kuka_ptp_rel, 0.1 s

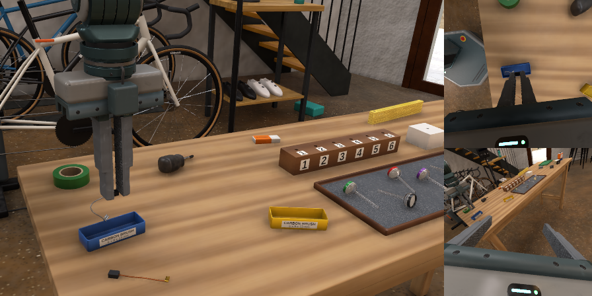R joints 57 16 -20 87 -89 88 -13, 685 -13 194, 4 92 -40, 90 -20 -38, 128. L joints -14 107 16 137 102 -79 8, 371 414 80, 0 0 -100, 68 73 0, 12. Torso joints 561. Camera 594 -106 388, -13 91 -40, 98 17 6

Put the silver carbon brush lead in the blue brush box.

L: PTP_REL {A1 -1.04, A2 -0.25, A3 -0.39, A4 0.11, A5 -1.24, A6 0.93, A7 0.22}
L: GRIP(9.7)
